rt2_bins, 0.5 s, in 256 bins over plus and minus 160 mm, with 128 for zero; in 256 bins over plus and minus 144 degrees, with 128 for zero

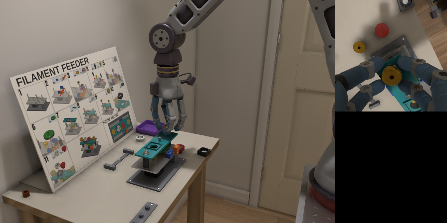R 761 9 113, 0 0 -100, -87 50 0, 18, tips 18 -17 147, 18 17 147, -18 17 147, -18 -17 147. Base. Camera 396 762 495, 41 -83 -37, -90 -44 -1

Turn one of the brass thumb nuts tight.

0 128 128 128 128 128 140 219 128 128 128 128 128 128 128 128 128 128 128 128 128 128 128
